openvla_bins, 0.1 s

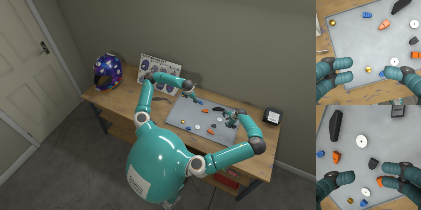R 523 116 1501, -11 25 96, 32 93 -20, 36, tips 0 -27 130, 12 26 131, -12 26 131. L 250 -47 1463, 25 34 91, 70 59 -41, 42, tips 0 30 129, 12 -29 131, -12 -29 130. Base. Camera 2211, -5 -62 -79

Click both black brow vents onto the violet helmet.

128 132 133 128 128 128 74 128 128 128 128 128 128 128 128 128 129 132 132 129 129 127 86 128 128 128 128 128 128 128 128 128 128 128 128
